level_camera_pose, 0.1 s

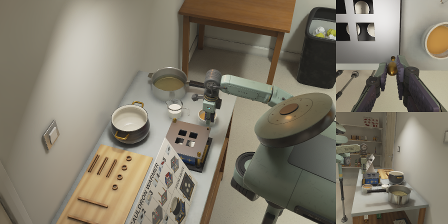R 179 1347 1242, 0 100 0, 31 0 95, 15. Base. Camera 1506, 0 72 69, 100 1 0
R545837560500600500531500595015 B500500500

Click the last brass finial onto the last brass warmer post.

R545839561500600500531500595000
